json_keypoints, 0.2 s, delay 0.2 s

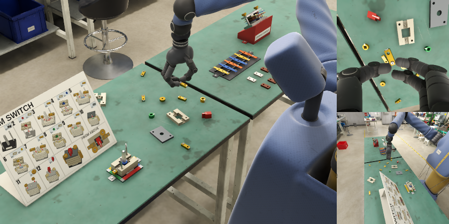R 742 -211 115, 3 0 -100, 32 95 1, 3, tips 0 -15 159, 15 14 160, -15 8 159. Base. Camera -404 939 1236, 57 -54 -62, -69 -72 0
{"arm": {"points": [738.6, -210.8, 235.2, 738.2, -221.7, 115.1, 745.6, -200.1, 115.3], "thumb": [0.0, -14.5, 158.6], "index": [15.2, 13.8, 160.5], "middle": [-15.2, 7.7, 158.9]}, "base": [0.0, 0.0, 0.000]}

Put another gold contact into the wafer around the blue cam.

{"arm": {"points": [704.1, -105.7, 238.7, 710.5, -115.0, 118.8, 709.0, -94.5, 118.9], "thumb": [0.0, -9.7, 155.6], "index": [15.2, 7.3, 157.4], "middle": [-15.2, 6.0, 158.0]}}
